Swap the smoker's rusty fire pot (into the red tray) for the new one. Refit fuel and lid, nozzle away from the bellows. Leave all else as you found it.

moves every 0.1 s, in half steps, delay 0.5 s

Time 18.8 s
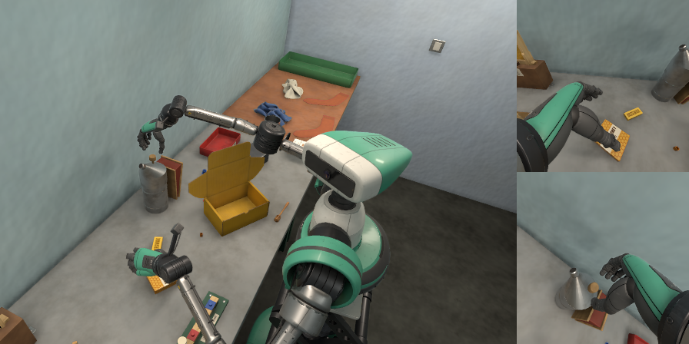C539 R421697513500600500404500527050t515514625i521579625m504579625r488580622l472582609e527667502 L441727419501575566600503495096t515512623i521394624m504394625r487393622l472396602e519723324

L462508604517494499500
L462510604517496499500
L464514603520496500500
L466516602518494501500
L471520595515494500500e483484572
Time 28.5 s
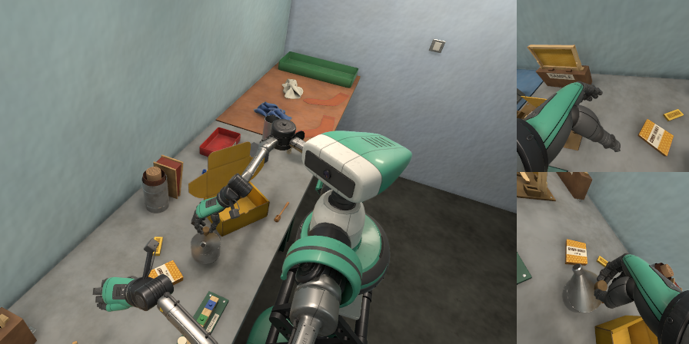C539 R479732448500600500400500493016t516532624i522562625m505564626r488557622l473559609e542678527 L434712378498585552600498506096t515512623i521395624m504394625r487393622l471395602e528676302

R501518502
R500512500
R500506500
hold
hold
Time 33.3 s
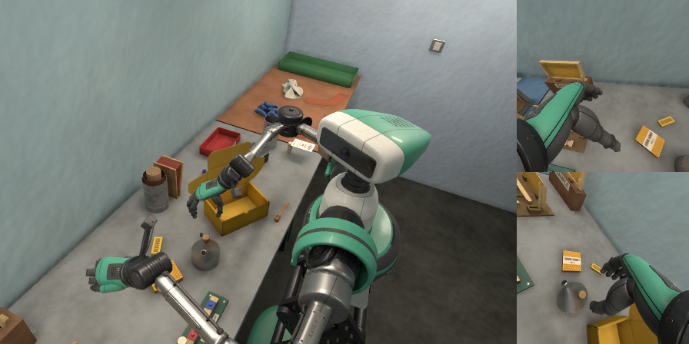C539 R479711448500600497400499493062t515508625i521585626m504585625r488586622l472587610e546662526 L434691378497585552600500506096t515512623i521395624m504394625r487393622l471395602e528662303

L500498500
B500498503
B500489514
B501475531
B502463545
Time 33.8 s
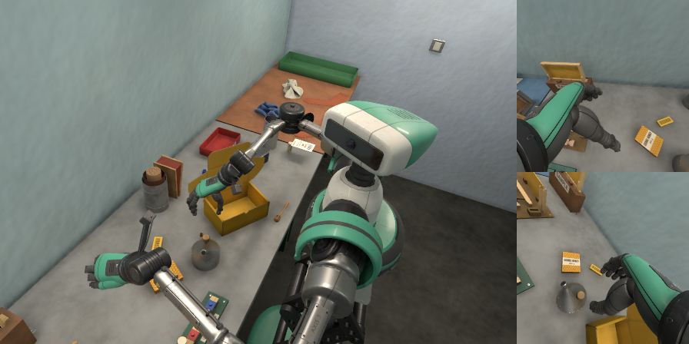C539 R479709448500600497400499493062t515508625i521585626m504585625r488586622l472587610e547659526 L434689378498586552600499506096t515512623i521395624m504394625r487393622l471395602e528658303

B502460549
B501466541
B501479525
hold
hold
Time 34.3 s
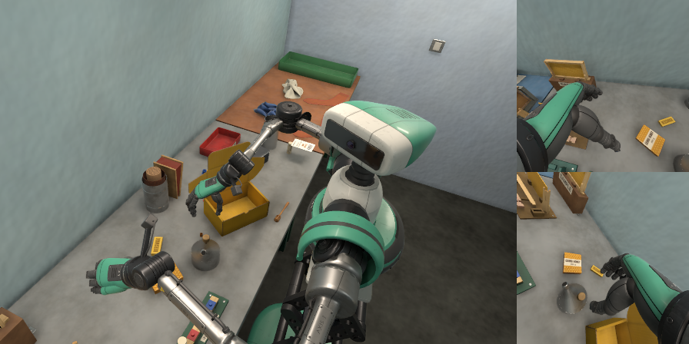C539 R478709446500600498401500489062t515508625i521585626m504585625r488586622l472587610e544659529 L437689374496585552599498510096t515512623i521395624m504394625r487393622l471395602e534658305

hold
hold
hold
hold
hold
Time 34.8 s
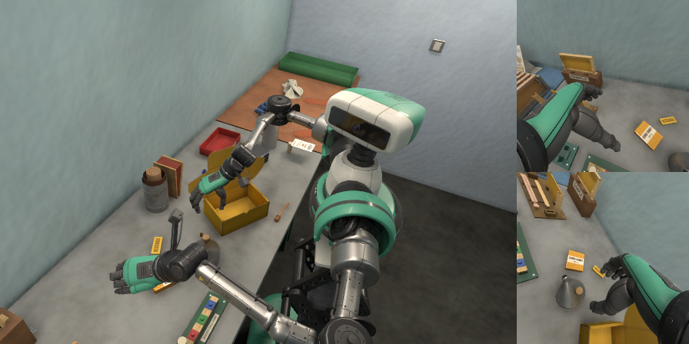C539 R480709451500600496403499477062t515508625i521585626m504585625r488586622l472587610e535659537 L448688375489586550598499522096t515512623i521395624m504394625r487393622l471395602e552658314

hold
R499500494
hold
R499498503t500497500i500504500m500504500r500504500l500504499
R489496510500502500500t500491500i500509500m500509500r500509500l500508497
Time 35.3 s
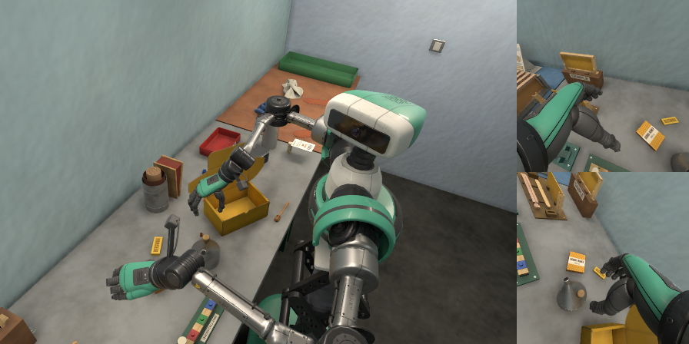C539 R480709450500600497403499477062t515508625i521585626m504585625r488586622l472587610e535659536 L447688373490586551598499522096t515512623i521395624m504394625r487393622l471395602e552658313

R476492515500506500500t500486500i500512500m500514500r500514500l500511496
R452486525500510500500i500511500m500511500
R429482533500514500500l500507497
R414478542500518500500
R406476550500520500500r500501500
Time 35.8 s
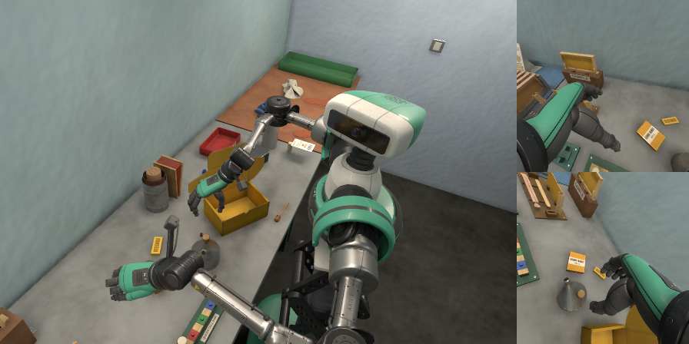C539 R480709449500600497403499477064t515507625i521586626m504586625r488587622l472589609e535659537 L447689372490585551598499522096t515512623i521395624m504394625r487393622l471395602e552658313

R404476555501522502500
R406480559503522501500
R410486566503522501500
R414492571501524502500
R422498578501522502500
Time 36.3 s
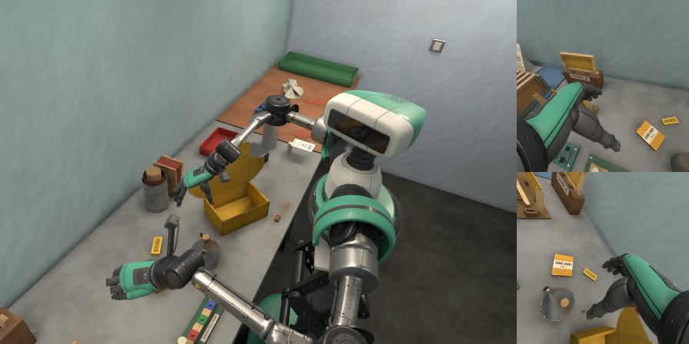C539 R466705456500600497401500487092t514493625i521601626m504600625r488601622l473600605e534657535 L447689372490585551598499522096t515512623i521395624m504394625r487393622l471395602e552658313

R427504585501522502500
R437514591503520501500
R444522597503520501500
R451528598503522501500
R454534596501522502500
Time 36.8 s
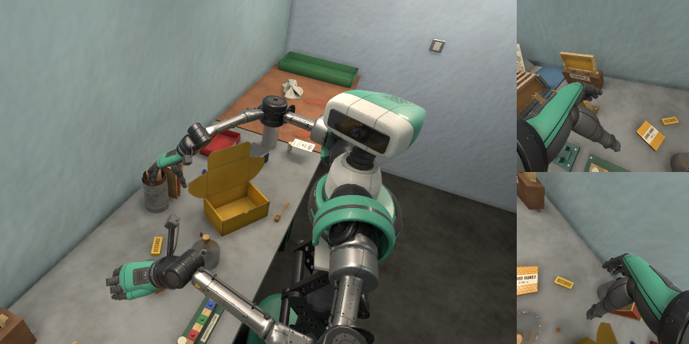C539 R442701473500600498400500507092t514493625i521601626m504601625r487601622l472601604e530655529 L447689372490586551598499522096t515512623i521395624m504394625r487393622l471395602e552658313

R461546582501522502500
R470556564503520501500
R483550534503514501500
R493538514503508501500
R499520503501504502500
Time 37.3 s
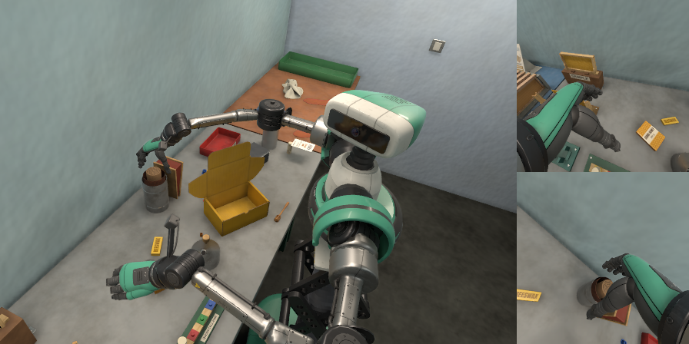C539 R425705497501600499403501526092t514493625i521601626m504601625r487601622l472601604e528657524 L447688372490586551598499522096t515512623i521395624m504394625r487393622l471395602e552658313

hold
hold
R502510504t501501500i500498500m500497500r500498500l500498501
R501520506t501502500i500499500m500499500r500497500
R502534508t500511502i500496501m500497500
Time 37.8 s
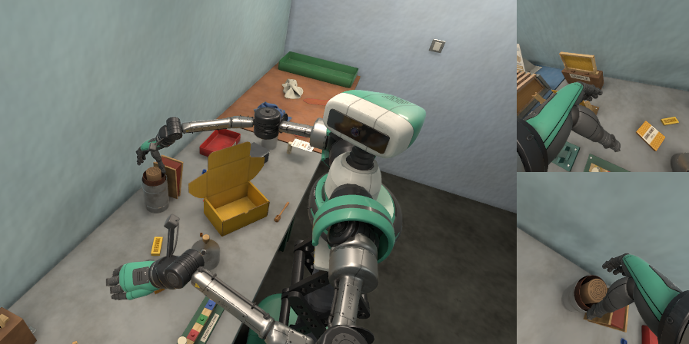C539 R419717511500600500408500539092t514493625i521601626m504601625r487601622l472601604e525662518 L447689372490586551598499522096t515512623i521395624m504394625r487393622l471395602e552658313

R502542508t500501500i500501500m500499500
R501546506t500506501i500497500m500497500
R501544502t500496499i500501499m499500500
R500532500t500500499i500501500m500499500
R500520500t500503500i500499500m500499500
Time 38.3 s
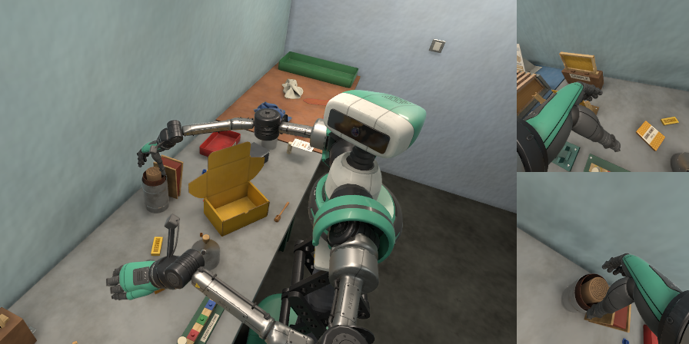C539 R419720511500600500408500540089t515495625i521599626m504599625r488599622l472599605e525664518 L447688372490585551598499522096t515512623i521395624m504394625r487393622l471395602e552658313

R500508500t500498499i500499499m500501500
Rt500496499i500500499
Rt500496499
hold
R500500500
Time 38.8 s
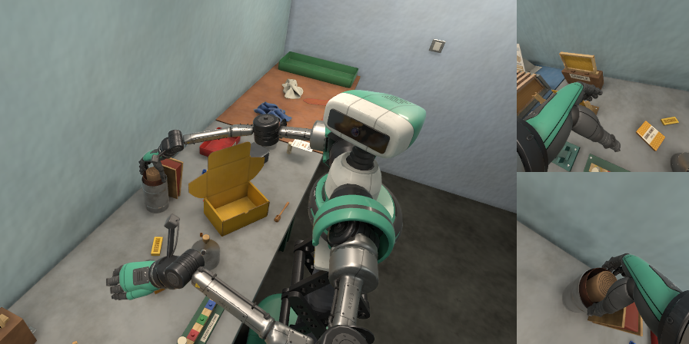C539 R419730512500600500408500540084t515498625i521599626m504597625r488598622l472599605e525668516 L447689372490586551598499522096t515512623i521395624m504394625r487393622l471395602e552658313

hold
R500498500t500507500i500493500m500494500r500495500l500497501
R500496500t500513500i500488500m500488500r500490500l500493503
R500494500t500513500i500487500m500492500r500489500l500494503
Rt500505501i500499500m500501500r500495500l500495502
Rt500514501i500496501m501500500
Rt501521501i499492501m500497500r500499500
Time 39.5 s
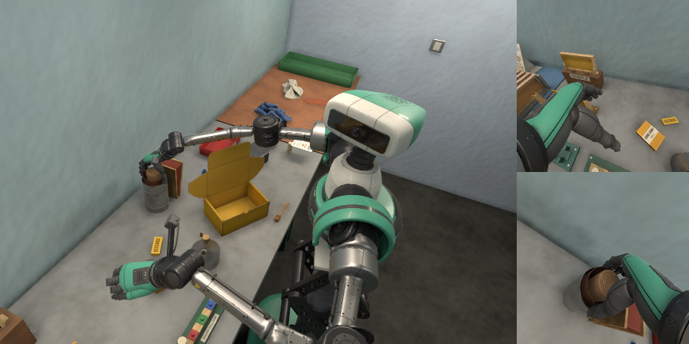C539 R419731512500600500408500540087t515496624i521598625m504597625r488598622l472599605e525669516 L447688372490585551598499522096t515512623i521395624m504394625r487393622l471395602e552658313

Rt501522500i499489501m500495500
Ri499488501m500493500
Rt500520500
hold
R502496499
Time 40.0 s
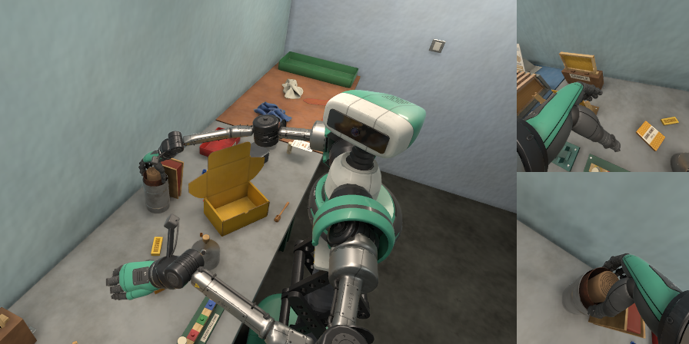C539 R419731512500600500408500540078t515500624i521593625m504595625r487589622l473589609e525669516 L447689373490586551598499522096t515512623i521395624m504394625r487393622l471395602e552658313

R502494499
hold
hold
hold
R503486501
R503468501
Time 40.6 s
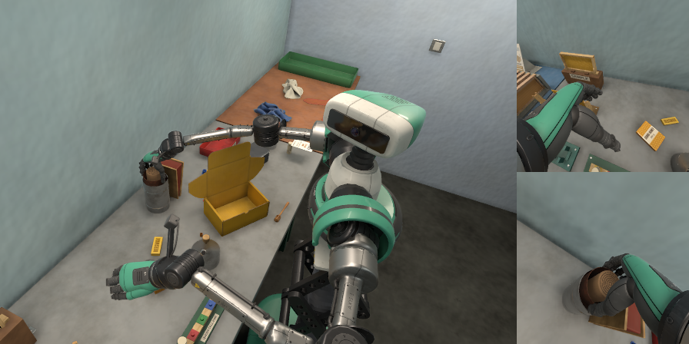C539 R419731512500600500408500540077t515502625i521593626m504594625r487589622l473588610e525669516 L447689372490586551598499522096t515512623i521395624m504394625r487393622l471395602e552658313

R501442502
R503420501
R502404499
R503402501t499520500r501497500
R502402499
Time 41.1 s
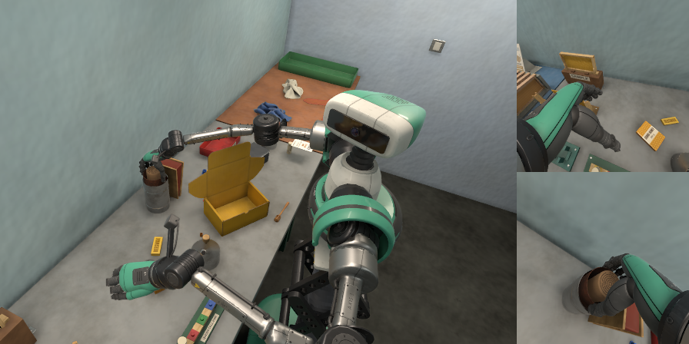C539 R419729512500600500408500540077t515502625i521593626m504594625r487589622l473588610e525668517 L447689372490586551598499522096t515512623i521395624m504394625r487393622l471395602e552658313

R503400501
R504402503
R508406512
R522424538500506500500
R537444569500512500500
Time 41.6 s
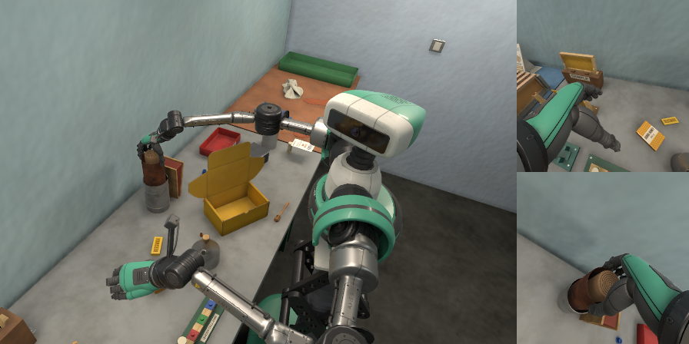C539 R419708513500600500408500540077t515502625i521593626m504594625r488589622l473588609e526659521 L447688372490585551598499522096t515512623i521395624m504394625r487393622l471395602e552658313

R547464591499516498500
R551474600499516498500
R552480602500516500500
R551480600500516500500
R550482598500516500500
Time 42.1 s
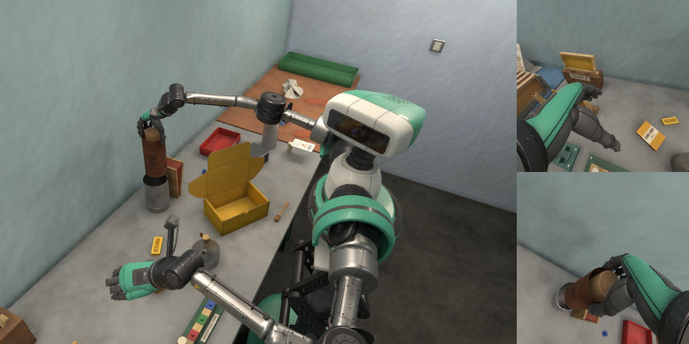C539 R422685518499600500410499543077t515502625i521593626m504594625r488589622l473589609e527649523 L447689372490585551598499522096t515512623i521395624m504394625r487393622l471395602e552658313

R550484598500516500500
R551488600502516499500
R551492600501516497500
R552496602499518498500
R551498600500518500500
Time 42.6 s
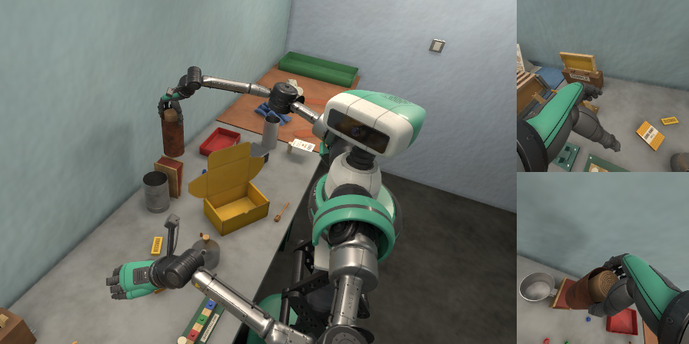C539 R435679544500600500417500556077t515502625i521593626m504594625r488589622l473589609e539646540 L447688373490585551598499522096t515512623i521395624m504394625r487393622l471395602e552658313

R551502600500516500500
R551506600502516499500
R551510600500516500500
R550512598500516500500
R550516598500516500500
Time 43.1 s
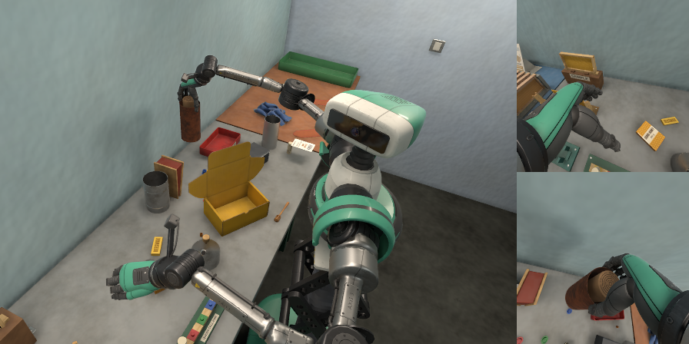C539 R449677570500600500426500568077t515502625i521593626m504594625r488589622l473589609e550647550 L447688373490585551598499522096t515512623i521395624m504394625r487393622l471395602e552658313

R549522596502516499500
R548536593502518499500
R544550585500520500500
R537570569500522500500
R526586552503520501500
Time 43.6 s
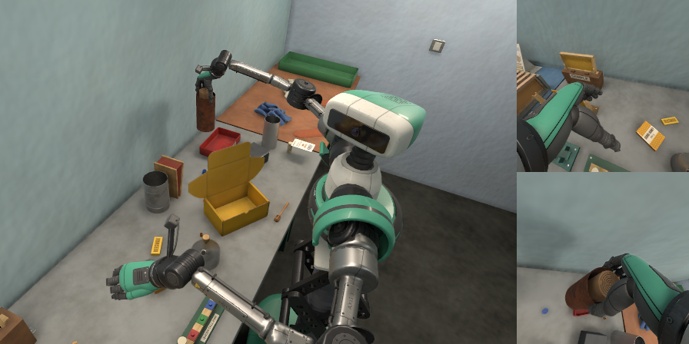C539 R462680596500600500437500578077t515502625i521593626m504594625r488589622l473589609e558648556 L447688373490586551598499522096t515512623i521395624m504394625r487393622l471395602e552658313

R514594531503518501500
R509588514500516500500
R503564501500510500500
R500538500500506500500
R499514498
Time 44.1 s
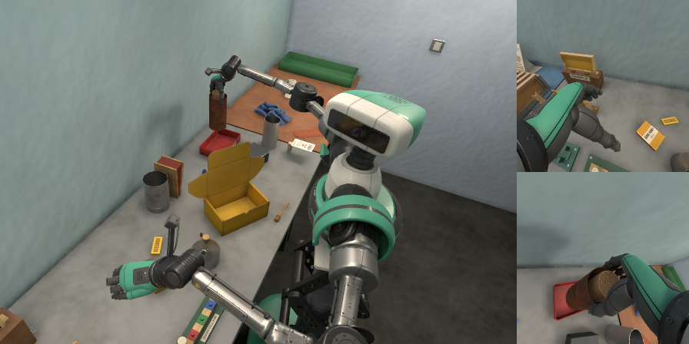C539 R473694618501600500451501587077t515502625i521593626m504594625r488589622l473589609e561652558 L447688373490586551598499522096t515512623i521395624m504394625r487393622l471395602e552658313

hold
R502498499
hold
hold
hold
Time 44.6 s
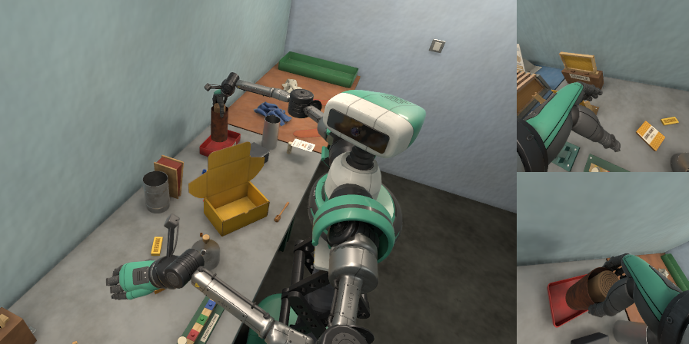C539 R475712621500600500460500592077t515502625i521593626m504594625r488589622l473589609e560659557 L447688373490586551598499522096t515512623i521395624m504394625r487393622l471395602e552658313

R500506500
R502518499
R501536497t501520500r500497500
R500550500
R500558500
R500554500503500501500
R500542500
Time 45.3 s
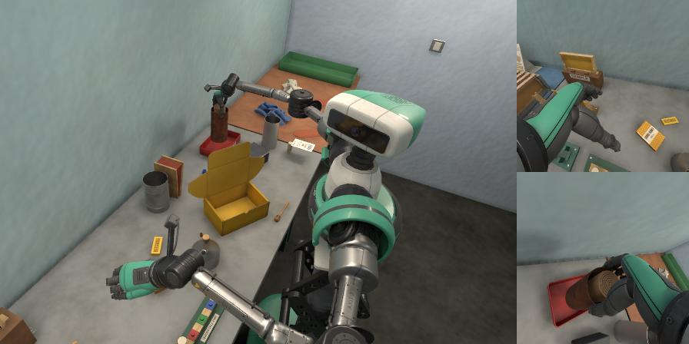C539 R475713621500600500460500592077t515502625i521593626m504594625r488589622l473589609e559660557 L447688373490586551598499522096t515512623i521395624m504394625r487393622l471395602e552658313

R502528499
R502518499
R500512500
R500506500
hold
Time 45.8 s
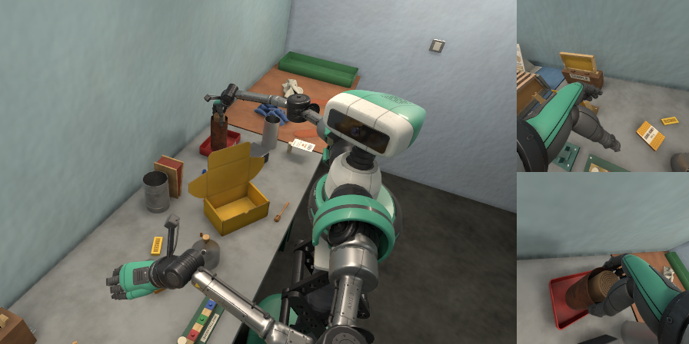C539 R475725621500600500460500592077t515502625i521593626m504594625r487589622l473589609e558665556 L447689373490586551598499522096t515512623i521395624m504394625r487393622l471395602e552658313

hold
Rt500510500i500494500m500497500r500499500l500501500
R500496500t500499500i500499500m500499500r500499500l500501500
R500484500i500501500m500501500r500501500
R502466499t500499500i500502500m500502500r500502500l500501500
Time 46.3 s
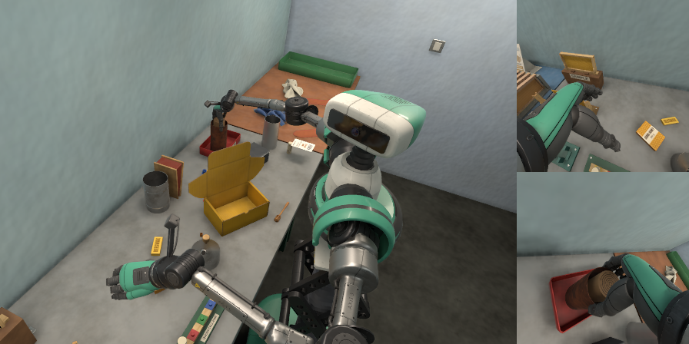C539 R475731621500600501460499592077t515502625i521593626m504594625r487589622l473589609e557667555 L447688373490586551598499522096t515512623i521395624m504394625r487393622l471395602e552658313

R507438501t500499500i500503500m500503500r500503500l500503499
R517420503498504501500t500498500i500503500m500503500r500504500l500503499
R539434513498516501500t500492500i500507500m500508500r500510500l500509496
R562460520499530498500t500492499i500505500r500509500l500509496
R579484527499538498500i500504500r500508500
R587494530499540498500i500502500r500505500l499506497
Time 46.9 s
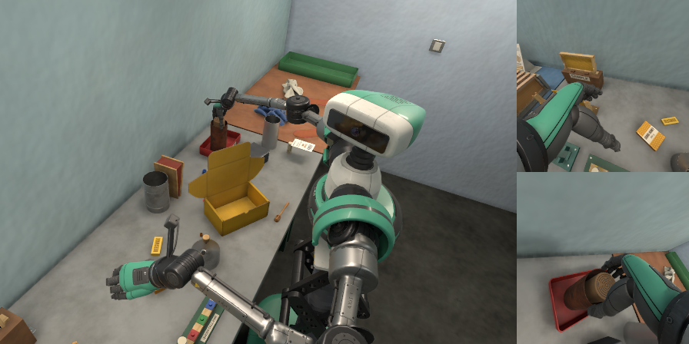C539 R475726621500600501460499592081t515499624i521595625m504596625r487591622l473590609e558666556 L447689373490586551598499522096t515512623i521395624m504394625r487393622l471395602e552658313

R592500532500540500500t500499500i500502500
R591500530498540501500
R594500531497540499500
R591500530499540498500
R590500531499540498500
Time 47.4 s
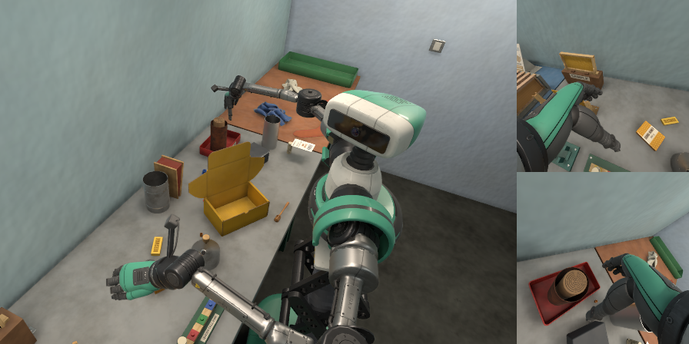C539 R489714626500600501481499598096t515490624i521603625m504604625r487603622l473600605e568660561 L447689372490585551598499522096t515512623i521395624m504394625r487393622l471395602e552658313

R587500530499540498500
R583502527499540498500
R575502524500540500500
R568504523500540500500
R563506521499538498500
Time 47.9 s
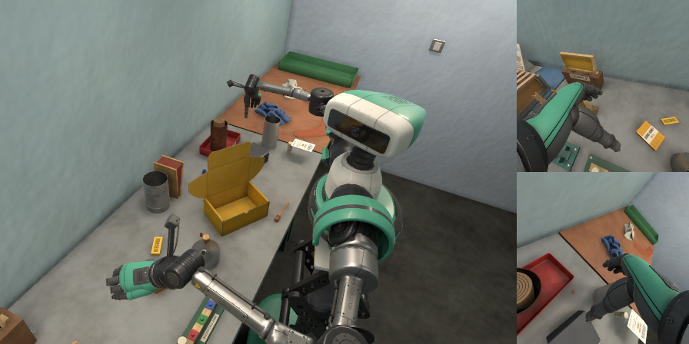C539 R513714634500600501518499598096t515490624i521604625m504604625r487605622l472603603e581659564 L447688372490585551598499522096t515512623i521395624m504394625r487393622l471395602e552658313

R563514521499532498500
R563520521500526500500
R547524516500520500500
R523522507500514500500
R505514502
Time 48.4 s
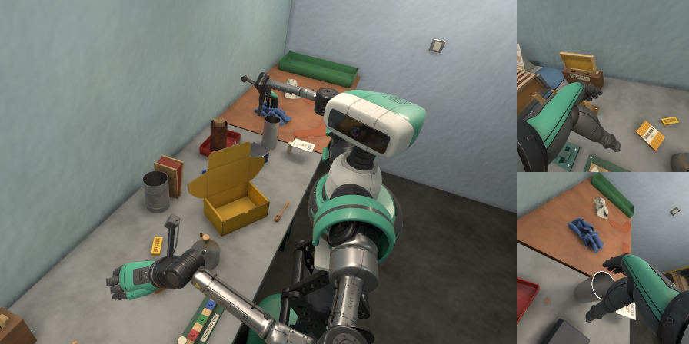C539 R533715640500600500552500585096t515490624i521604625m504604625r487605622l472603603e587659565 L447688372490585551598499522096t515512623i521395624m504394625r487393622l471395602e552658313

R500504500500502500500
hold
hold
hold
hold
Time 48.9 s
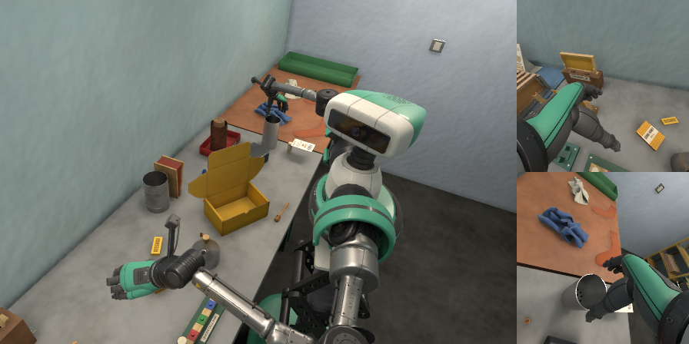C539 R545720644500600500568500574096t515490624i521604625m504604625r487605622l472603603e588660565 L447688373490586551598499522096t515512623i521395624m504394625r487393622l471395602e552658313

hold
R497502499
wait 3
R499510498
R496520497
R496532495
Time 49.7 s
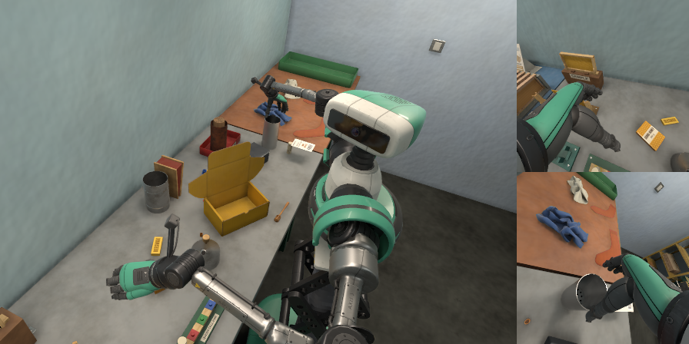C539 R544721644500600500568500573096t515490624i521604625m504604625r487605622l472603603e588660565 L447688373490586551598499522096t515512623i521395624m504394625r487393622l471395602e552658313

R496536497
R500534500
R500526500
R500514500
hold
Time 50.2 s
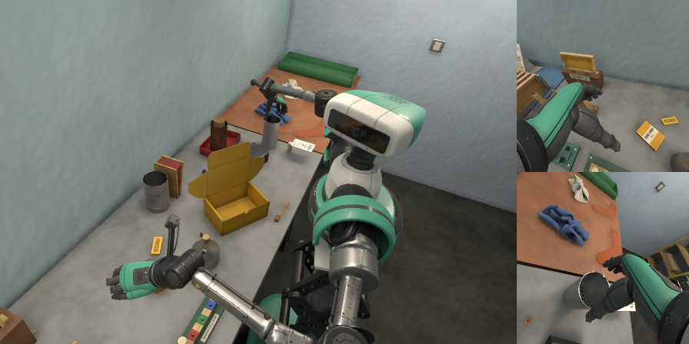C539 R544724644500600500568500573096t515490624i521604625m504604625r487605622l472603603e587661565 L447688372490585551598499522096t515512623i521395624m504394625r487393622l471395602e552658313

hold
hold
hold
R502502499t500505501i500492501m500495500r500496500l500496502
R500504500t500511501i500487501m500489500r500490500l500492504
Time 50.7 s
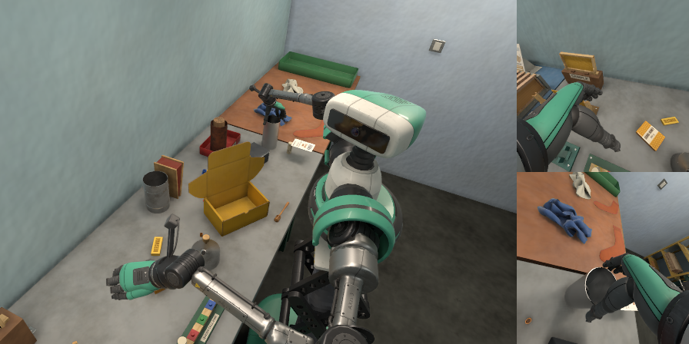C539 R543730643500600500568500574096t515490624i521604625m504604625r487605622l472603603e585663565 L447688372490586551598499522096t515512623i521395624m504394625r487393622l471395602e552658313

Rt500513500i500488500m500488500r500489500l500492504
Rt500510500i500498500m500488500r500490499l501493503
Rt500499500i500502500m500497500r500493500l501492503
Rt500507501i499496500m501500500l500497501
Rt500516502i499492501m500498500
Rt500521501i499490501m500496500
Rm500494500
Ri500489500r500498500
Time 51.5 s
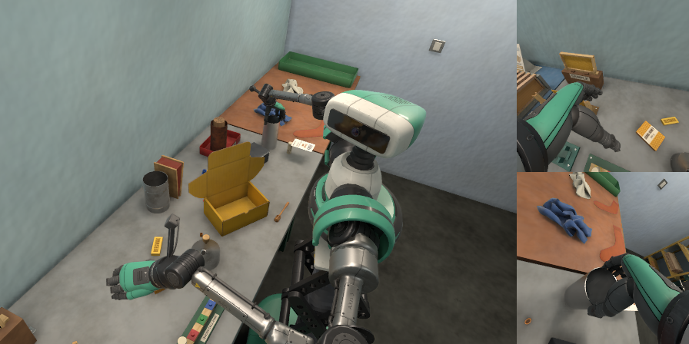C539 R544731644500600500568500573079t515499624i521593625m504593625r487592622l472594608e585663565 L447688373490586551598499522096t515512623i521395624m504394625r487393622l471395602e552658313

Rt500517500
hold
R502492499
R502480499
R500458500
R500434500
R498414496
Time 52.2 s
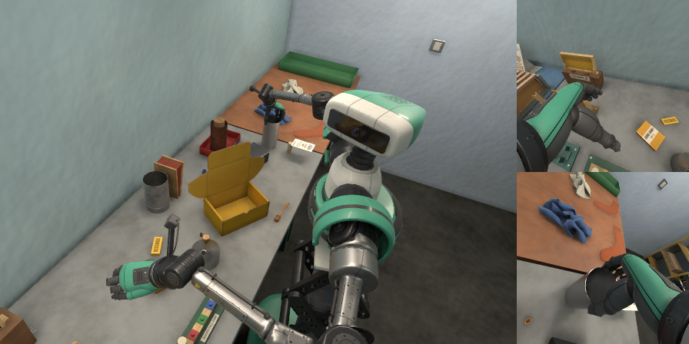C539 R543731643500600500568500574077t515501625i521593625m504594626r487588622l473588609e585663565 L447688373490586551598499522096t515512623i521395624m504394625r487393622l471395602e552658313

R497404495
R490406487
R478412477499496498500
R463426462499486498500
R447442448500474500500
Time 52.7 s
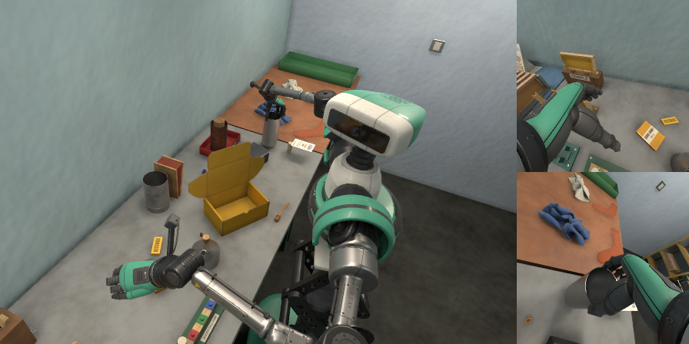C539 R543723644500600500568500573077t515501625i521593625m504594626r487588622l473589609e587661565 L447688373490586551598499522096t515512623i521395624m504394625r487393622l471395602e552658313

R438458434500466500500
R430472425500464500500
R423482421498466501500
R423486419498466501500e488492499 Le500502500
R423486419498466501500e484490499
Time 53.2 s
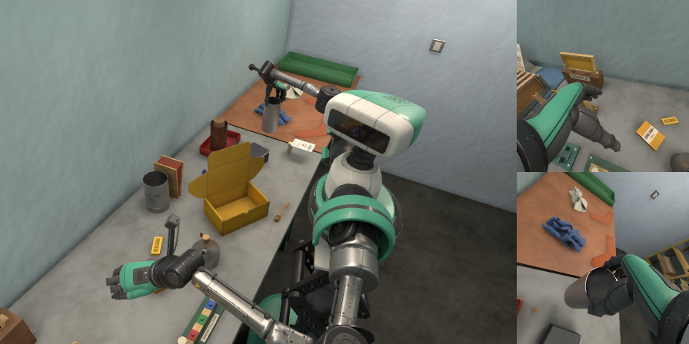C539 R539700639500600500565500576077t515501625i521593625m504594626r487588622l473589609e589657565 L447688373490586551598499522096t515512623i521395624m504394625r487393622l471395602e552658313

R423486419500466500500t499518500r501498500
R423486419500466500500
R423486421500466500500
R423486421498466501500
R423486421498466501500
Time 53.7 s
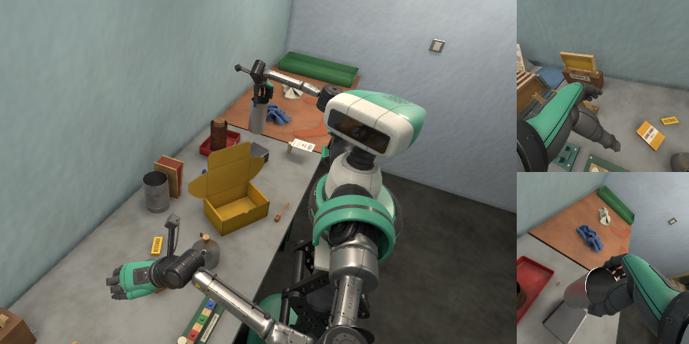C539 R521693620500600500539500592077t515501625i521593625m504594626r487588622l473589609e590656565 L447688373490585551598499522096t515512623i521395624m504394625r487393622l471395602e552658313

R423486421500466500500
R423484419500466500500
R423484419500468500500e450488488
R423486421500468500500e449488484
R425486420498466501500e448490482
